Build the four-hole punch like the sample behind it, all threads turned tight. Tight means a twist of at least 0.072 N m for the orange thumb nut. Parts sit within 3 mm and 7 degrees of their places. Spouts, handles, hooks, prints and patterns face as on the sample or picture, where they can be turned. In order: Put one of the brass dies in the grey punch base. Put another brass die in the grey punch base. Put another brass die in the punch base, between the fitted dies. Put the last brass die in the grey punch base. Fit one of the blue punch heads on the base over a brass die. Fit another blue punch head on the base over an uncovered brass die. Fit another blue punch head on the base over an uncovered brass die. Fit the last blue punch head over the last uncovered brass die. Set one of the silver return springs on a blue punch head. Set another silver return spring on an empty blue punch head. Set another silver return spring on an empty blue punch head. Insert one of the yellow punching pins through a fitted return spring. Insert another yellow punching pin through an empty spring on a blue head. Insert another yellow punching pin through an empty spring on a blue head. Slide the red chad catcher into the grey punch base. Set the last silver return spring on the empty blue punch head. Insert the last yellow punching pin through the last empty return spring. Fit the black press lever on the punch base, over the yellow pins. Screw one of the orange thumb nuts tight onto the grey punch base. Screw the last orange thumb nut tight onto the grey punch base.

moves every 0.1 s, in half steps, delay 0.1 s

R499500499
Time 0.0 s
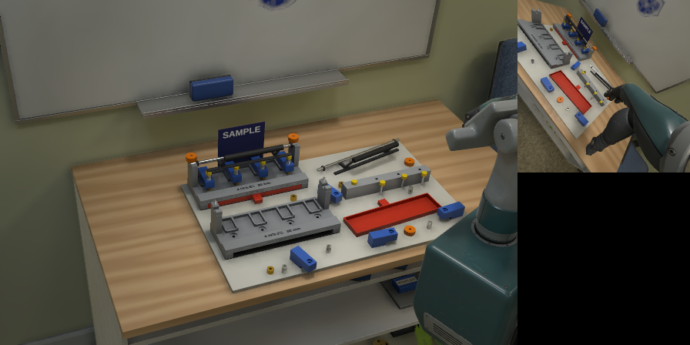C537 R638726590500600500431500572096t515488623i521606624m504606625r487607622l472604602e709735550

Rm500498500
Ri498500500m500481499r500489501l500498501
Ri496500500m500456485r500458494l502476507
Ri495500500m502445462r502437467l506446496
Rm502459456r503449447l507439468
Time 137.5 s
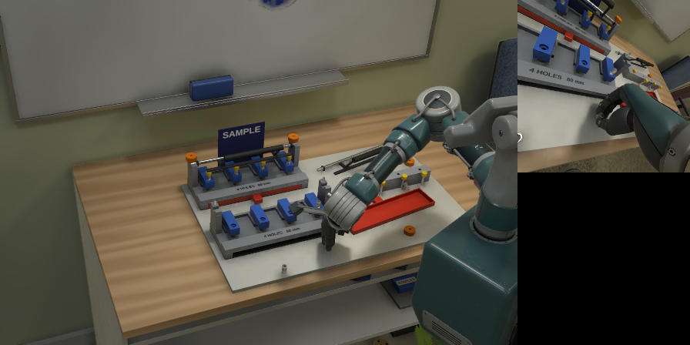C537 R552786570501600500509500600003t515537625i524556626m506554625r490541561l478540556e609710593

R415454524490524490500e445480477
R402454529487528491500e435482470
R398456531486530492500e428488463
R399460532484530491500e417480451
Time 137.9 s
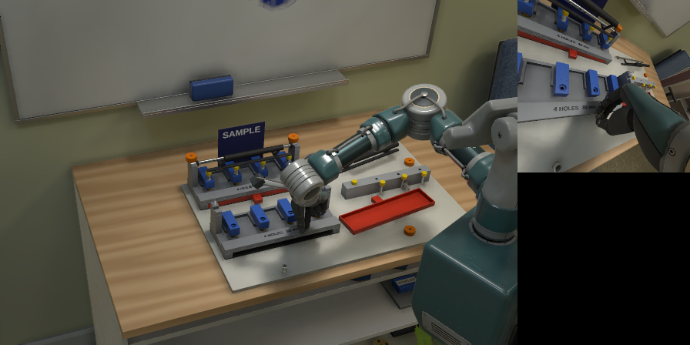C537 R534777575507599491527507596003t515537625i524556626m506554625r490541561l478539556e598706588

R406466530486528492500e417486445
R415474527488526495500
R440490521491520497500
R471508511
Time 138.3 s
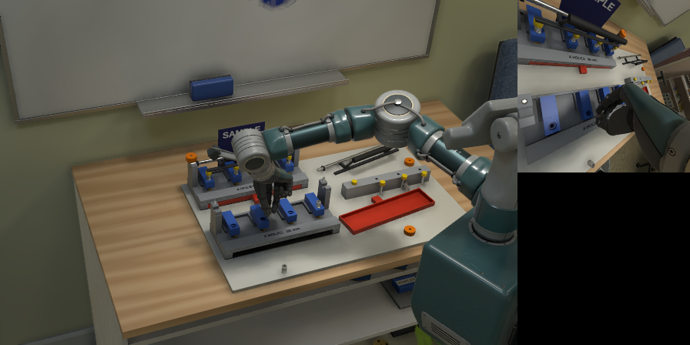C537 R514771581509597478546515588003t515537625i524556626m506554625r490541561l478539556e581704577

R492512503500504500500
R500510500
R501504499501500501500
hold
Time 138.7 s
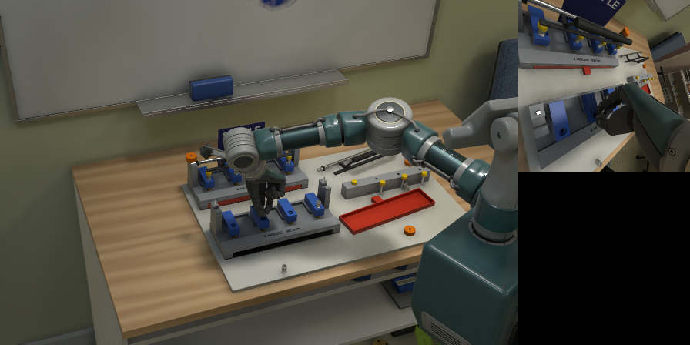C537 R512773582509597477549516586003t515537625i524556626m506554625r490541561l478539556e577707574

hold
hold
hold
R500500497
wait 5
R503498497
hold
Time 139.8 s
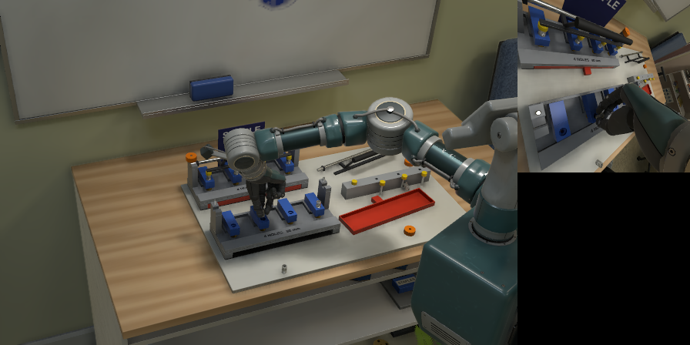C537 R512773582509597477548516586003t515537625i524556626m506554625r490541561l478539556e578707575

hold
R500500497
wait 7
R500500497503500500500
R499504499
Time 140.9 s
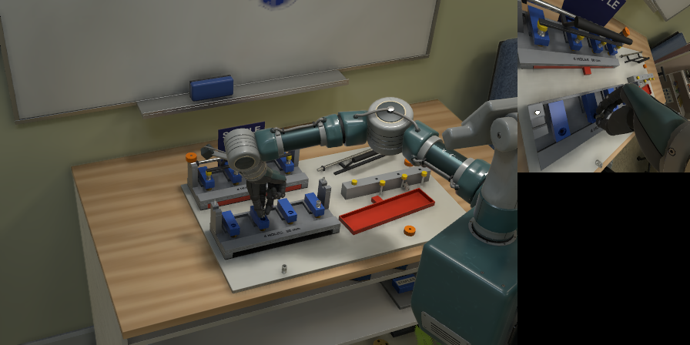C537 R512773582509597477548516586003t515537625i524556626m506554625r490541561l478539556e578707575

R499506501
R499506501
R501506499503500500500
R501504493514500505500
